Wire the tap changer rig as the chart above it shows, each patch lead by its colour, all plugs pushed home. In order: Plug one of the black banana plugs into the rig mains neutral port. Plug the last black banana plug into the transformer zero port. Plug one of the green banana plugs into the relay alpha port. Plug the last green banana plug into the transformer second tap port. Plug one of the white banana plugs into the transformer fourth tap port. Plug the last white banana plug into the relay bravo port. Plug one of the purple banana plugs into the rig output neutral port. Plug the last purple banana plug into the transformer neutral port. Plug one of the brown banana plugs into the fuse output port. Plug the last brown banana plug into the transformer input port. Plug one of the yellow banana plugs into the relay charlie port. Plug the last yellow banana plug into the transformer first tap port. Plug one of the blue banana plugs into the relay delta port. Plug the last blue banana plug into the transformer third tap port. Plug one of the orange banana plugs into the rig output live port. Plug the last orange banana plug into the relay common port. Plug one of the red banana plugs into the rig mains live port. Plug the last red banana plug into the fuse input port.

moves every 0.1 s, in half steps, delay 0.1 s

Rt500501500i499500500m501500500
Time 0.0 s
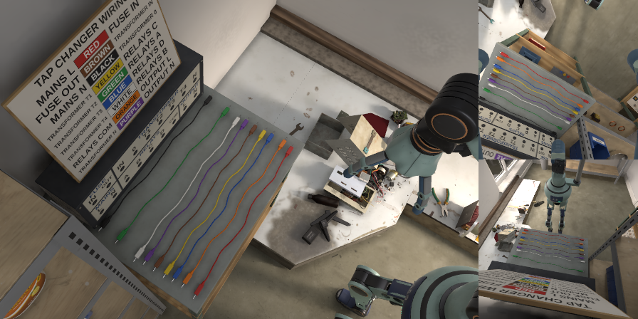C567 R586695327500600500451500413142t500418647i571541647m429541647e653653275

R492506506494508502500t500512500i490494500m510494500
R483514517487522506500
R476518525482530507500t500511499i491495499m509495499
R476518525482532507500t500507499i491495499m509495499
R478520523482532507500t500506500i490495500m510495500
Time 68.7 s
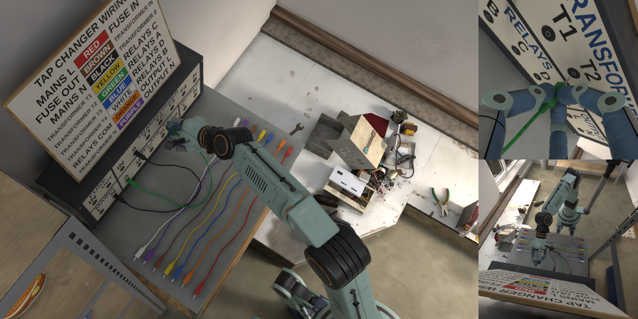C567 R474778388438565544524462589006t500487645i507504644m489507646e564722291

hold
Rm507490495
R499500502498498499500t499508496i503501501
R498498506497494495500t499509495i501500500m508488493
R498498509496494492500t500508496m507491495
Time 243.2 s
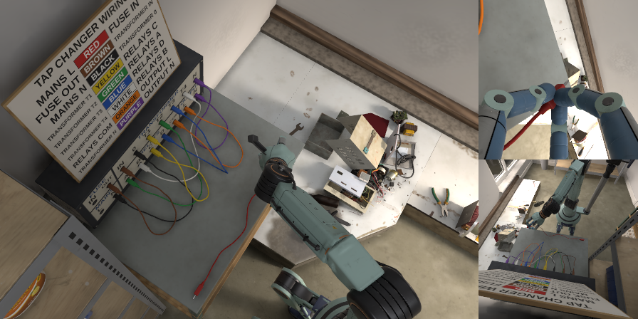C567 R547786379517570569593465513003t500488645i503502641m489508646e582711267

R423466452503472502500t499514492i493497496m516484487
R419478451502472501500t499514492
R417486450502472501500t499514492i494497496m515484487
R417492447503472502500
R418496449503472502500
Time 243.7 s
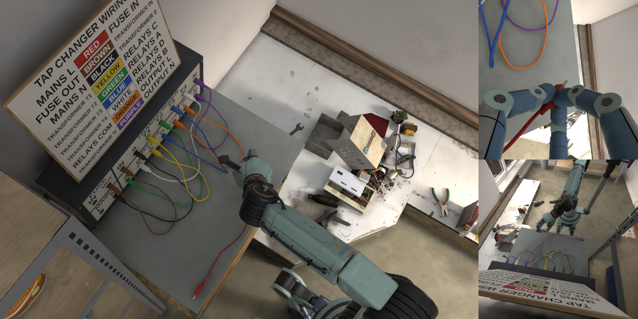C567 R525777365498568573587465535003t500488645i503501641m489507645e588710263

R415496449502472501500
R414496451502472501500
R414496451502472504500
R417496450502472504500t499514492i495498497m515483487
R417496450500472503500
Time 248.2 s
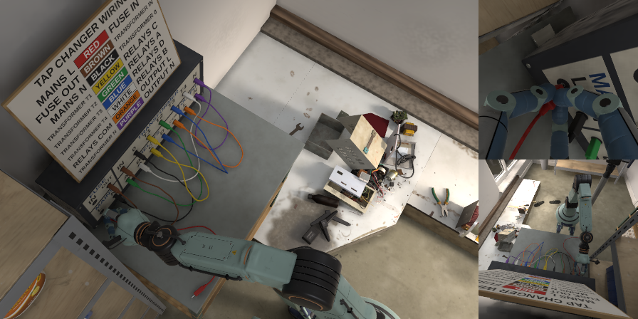C567 R432799331429556542519458589002t500489646i502501642m489508646e551725280

R484504510
R483506512t500514493i491495494m518488489
R485506509
hold
Rt500513493i493496495
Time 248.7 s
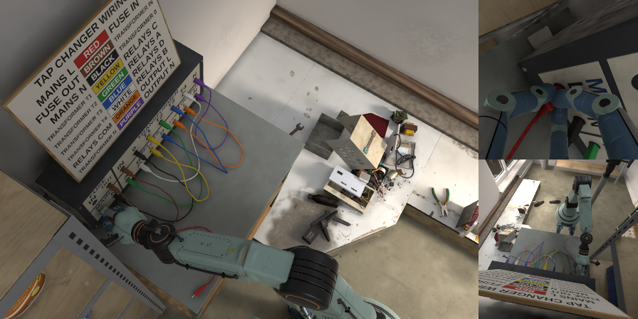C567 R431799332429556542519458589001t500489646i500500641m489508646e550726281

hold
Ri493496496m517488489
R495504503t500509495i498498498m513491492
R498502499t500501498i507504503m504496497
R500502497t500494500i514508505m497500500
R502500497t500493501i515508506m496500500
R508498493t500492502i511506504m494501501
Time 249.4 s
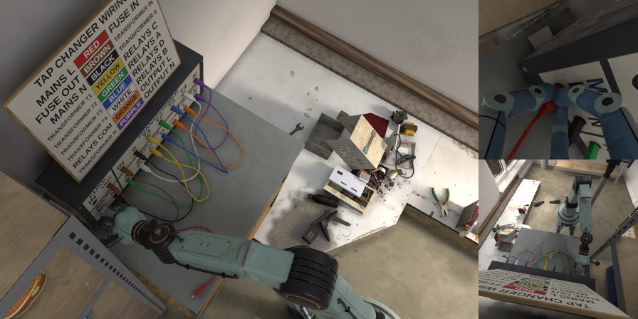C567 R431799332429556542519458589007t500487645i506503643m488509646e550726281

R515496491498500499500t500495501i507504502m493501501
R522490492492500497500m495501500
R531484493485500496500m498501500
R533474493484500498500m501500500
R529460492484500500500
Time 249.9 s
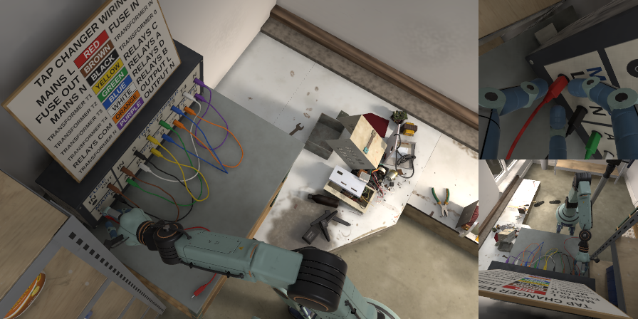C567 R436797330430560539519463591026t500479647i518510647m481510647e555723280

R522448492482500504500
R524430489486500502500
R531416483491498498500
R544422476497496490500
R559436470501492483500
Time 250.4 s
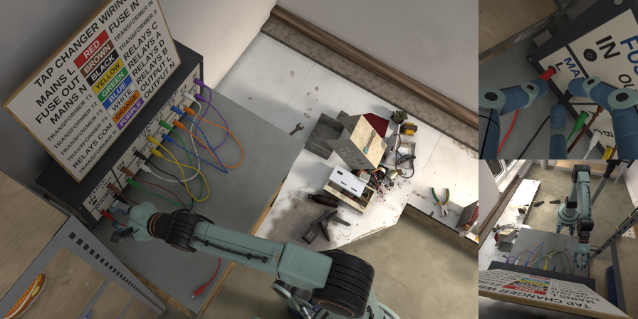C567 R444780327429563531519475595025t500479647i518510647m482510647e566717276

R563462465502484478500
R560486466501476476500
R552502470501472476500
R549508473500470477500
R549510473499470476500
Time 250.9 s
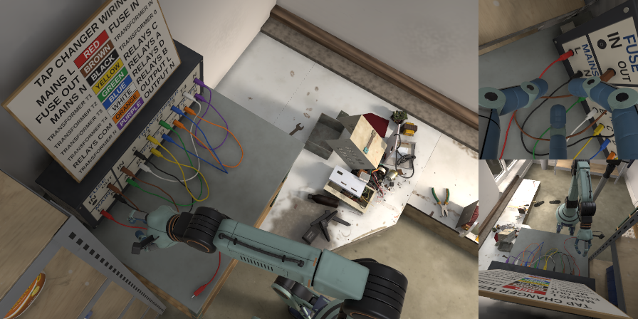C567 R460771318438575520497472596025t500479647i518510647m482510647e579712271

R549510473499470476500
R545510472499472476500
R546512470500472474500
R546514470503472474500
R546512470501472476500
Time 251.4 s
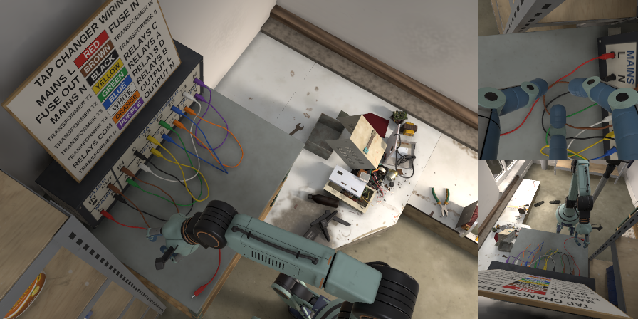C567 R473774309451587505465476591025t500479647i518510647m482510647e583711270

R546516470499470479500
R551520471497466485500
R552526472495464491500
R551528474493466499500
R544530479491468508500
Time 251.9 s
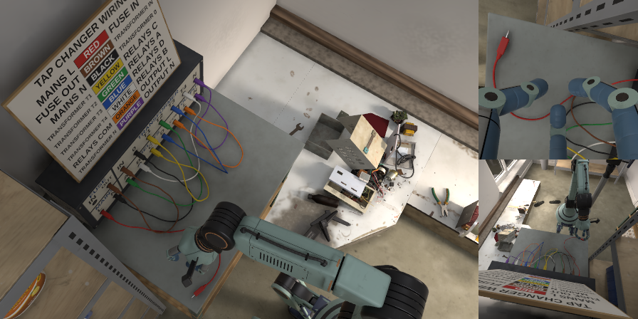C567 R487779300466594491436484575025t500479647i518510647m482510647e587711268

R542532482490468513500
R537532486489470517500
R533532487490472520500
R529532489488472521500
R526532490489474524500
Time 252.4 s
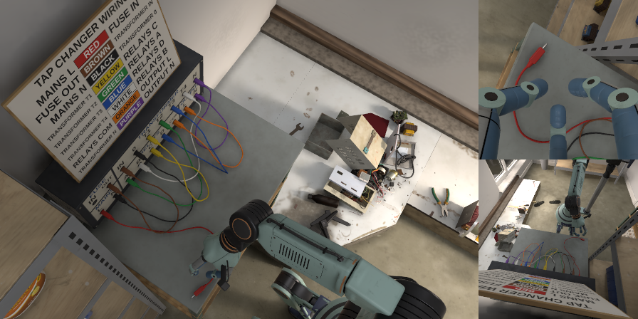C567 R498787295458587472420480556025t500479647i518510647m482510647e592710262

R525532491489476527500
R522530492490478525500
R514522495492484517500
R506508499497494508500
hold
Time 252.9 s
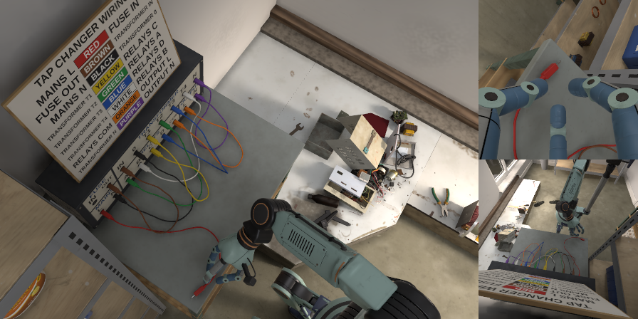C567 R504794292448573455416466542025t500479647i518510647m482510647e588710262

hold
R481526482
R462548468
R459554468
R469552475
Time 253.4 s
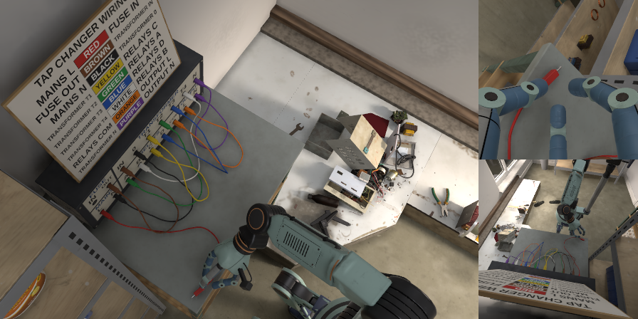C567 R500800289448572454416465541025t500479647i518510647m482510647e586710264

R483544486500500500500
R495536493
R500522497
R500512500
Rt500502501i495497500m504496500
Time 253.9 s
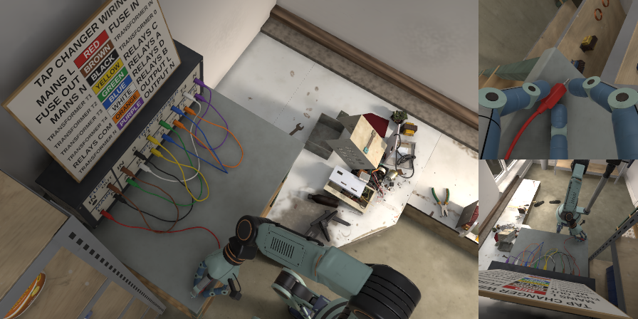C567 R496809285448572454416466541023t500482645i518510647m484511647e581711269

hold
Rt500501502i495497500
Rt500501502i495497499m503496500
Rt500502499i492496496m506494496
Rt500507496i486492491m514490491
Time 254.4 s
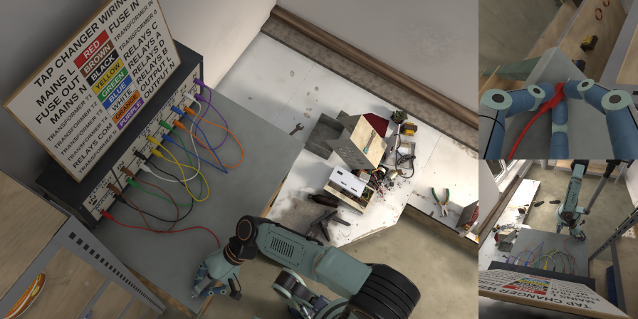C567 R496810285448572454416466542012t500487645i513507647m488509647e581712270

Rt500512493i482490487m519487486
Ri486492490
R499500502m517487488
R500492500t500512493i488493492
R502480501i489494493
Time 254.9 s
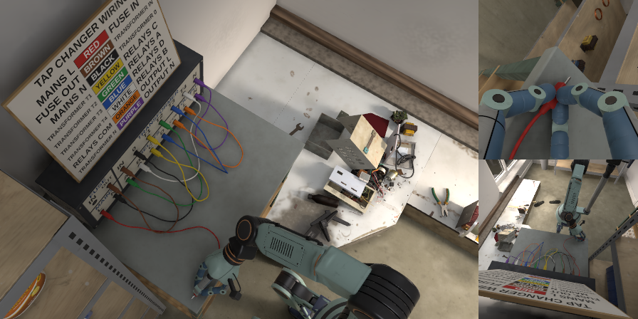C567 R495810285448572454416466542005t500488644i506503642m490508645e581712270

R505468504t500510495i495497497m514488490
R503470505t500507496i499499500m511489492
hold
Rt500508496
R500500500i499500500m510489492
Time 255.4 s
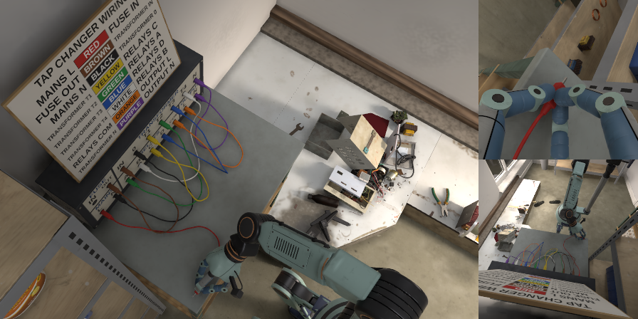C567 R496804286448572454416466541003t500487644i504502641m490508645e584711267

hold
R491492505499506502500
R475478519496520502500
R462468529496530502500t500509495m510488492
R454466533496534502500
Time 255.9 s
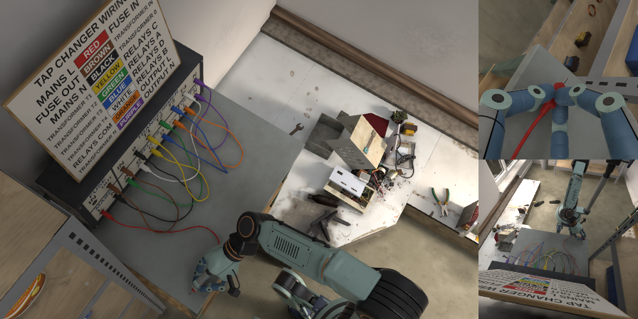C567 R493802288445571457419466547004t500487645i504502642m490508645e584711267

R454468533496534502500t500510494i499499499m511487491
R454468533496534505500t500510495
R452468536496536505500t500511494i497498499m513485490
R452472536495536503500t499513493i495497497m515484488
R450476535495536503500t499514492i494496497m515483487
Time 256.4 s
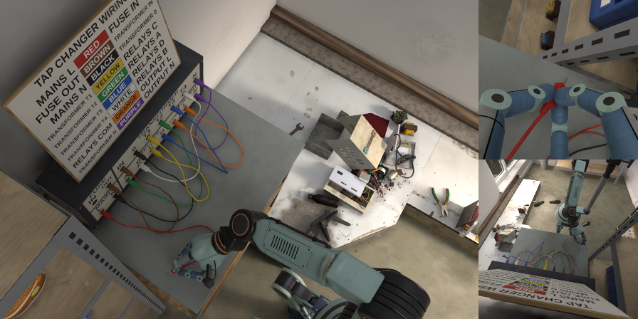C567 R480793298432569474439467572004t500488644i504502642m490508645e585711267

R450476535496536505500
R452476536496536505500t499514492i495497497
R452476536495536503500
R450476537495536503500
R452476536495534503500
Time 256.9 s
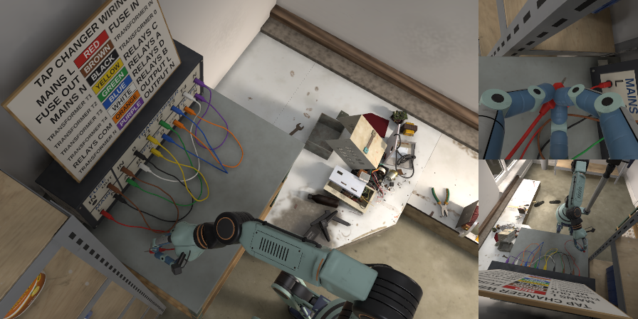C567 R466786308425566495468470590003t500488644i503501642m490507645e582711269

R452478536495534503500
R450478537495536503500t499515492i497497498
R449478536493536505500
R449478536493536505500
R447482535495532503500t499515491m516482486
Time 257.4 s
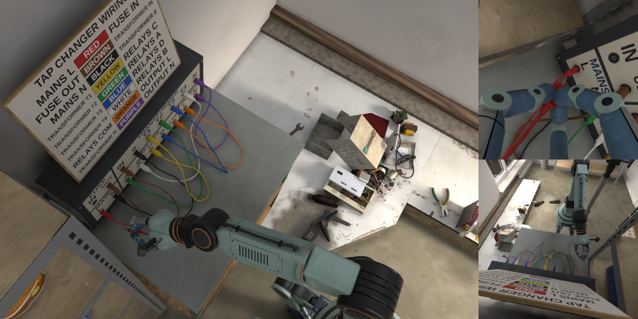C567 R452780319425564517500474597003t500488644i503501642m490507645e575714273

R444490535498530503500
R448500533499526502500t499515491i498498499
R455506525503520500500
R469506517503512500500t499513493i502500501m513484488
Rt499514492i500499500m515482487
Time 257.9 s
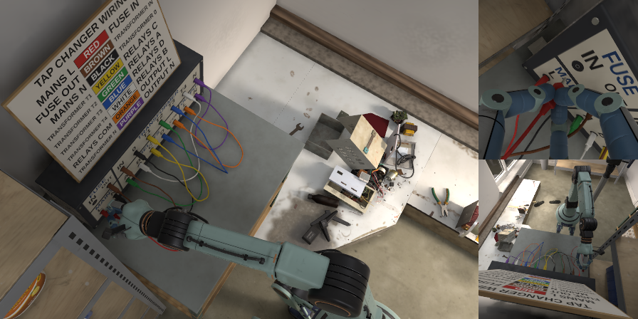C567 R438778328431564534524476594003t500488644i503502642m490507645e562719278

R499500502502502501500t499511494i505502503m510485491
Rt499511494i504501502
Rt499511494
Rt500507496i495498496m508490493
Rt500505497i496499497m506492495
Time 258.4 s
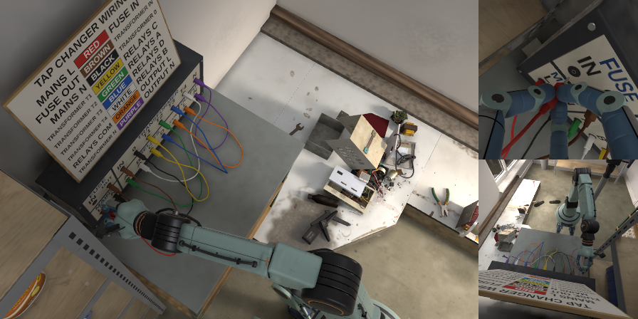C567 R437779329431563536526476593006t500488644i508503644m490507645e560720278

Ri497500498
Rt499508496i500501500m507490494
R500500503t499509496i498499500m509488493
R494498508498496496500t499510495i498498499m510488492
R487496510497494495500t499510495
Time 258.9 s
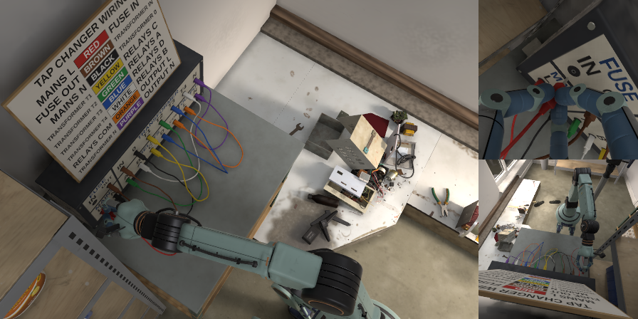C567 R437779329431563536526476593004t500487644i504502642m489507645e560720278

R488498509t499510495
R491500505t499510495
R492500504
R493500505
R495502503t499511494i498497498m511488492
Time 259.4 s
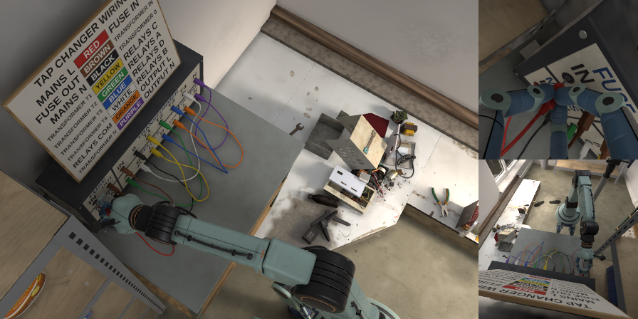C567 R434778331432565533523476594004t500487644i504502642m489507645e557722279

Rt499513493i496495497m513486490
Rt499511494i498497499m511488492
Rt499513493i496495497m513487490
Rt499517489i491492492m519484485
R493502505t499519488i488491490m521482483
R489504507502500501500t499520488i488490490m521482482
